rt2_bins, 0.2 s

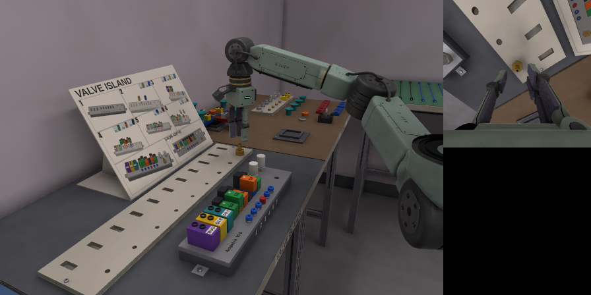R 721 -329 83, 0 0 -100, 80 -60 0, 39. Base. Camera 333 535 425, 43 -82 -38, -89 -46 -2

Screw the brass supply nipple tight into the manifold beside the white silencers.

0 128 128 126 129 129 145 172 128 128 128
